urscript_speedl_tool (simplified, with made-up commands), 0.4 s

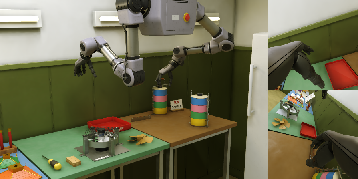R 202 400 2105, 0 100 0, -98 0 -18, 46, tips 15 16 125, 23 77 126, 5 78 126, -14 78 122, -35 78 110. L -270 282 1849, 22 94 26, 71 3 -70, 96, tips 15 12 123, 26 -105 124, 5 -106 125, -16 -106 122, -40 -102 103. Base. Camera 664, 0 20 98, 100 1 0

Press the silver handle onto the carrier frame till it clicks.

right: speedl(in_tool([0.000, 0.000, 0.000, 0.00, 0.00, 0.00]), a=5)
right: rq_move(132)
right: set_thumb([0.000, 0.000, 0.000])
right: set_index([0.000, 0.000, 0.000])
right: set_middle([0.000, 0.000, 0.000])
right: set_ring([0.000, 0.000, 0.000])
right: set_little([0.000, 0.000, 0.000])
left: speedl(in_tool([0.000, 0.000, 0.000, 0.00, 0.00, 0.00]), a=5)
left: rq_move(0)
left: set_thumb([0.000, 0.000, 0.000])
left: set_index([0.000, 0.000, 0.000])
left: set_middle([0.000, 0.000, 0.000])
left: set_ring([0.000, 0.000, 0.000])
left: set_little([0.000, 0.000, 0.000])
set_base([0.063, 0.098, 0.265])
